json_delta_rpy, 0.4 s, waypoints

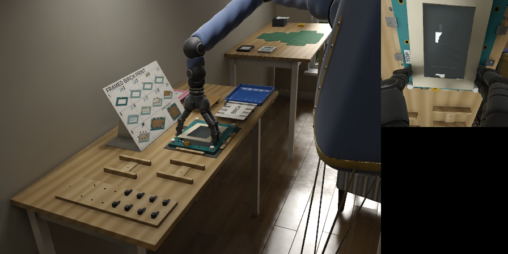R 620 -368 46, 2 10 -99, -98 20 1, 146, tips 0 -85 177, 15 83 178, -15 83 178. Base. Camera 228 1042 773, 26 -87 -43, -96 -26 -6

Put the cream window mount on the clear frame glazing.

{"arm": {"position": {"x": 0.5, "y": -1.9, "z": -6.0}, "grip": 0.86, "thumb": {"thumb_x": 0.0, "thumb_y": 8.3, "thumb_z": 2.2}, "index": {"index_x": 0.0, "index_y": -6.8, "index_z": 2.3}, "middle": {"middle_x": 0.0, "middle_y": -6.9, "middle_z": 2.0}}, "base": {"forward": -0.1, "left": 0.2, "turn_left": 0.0}}
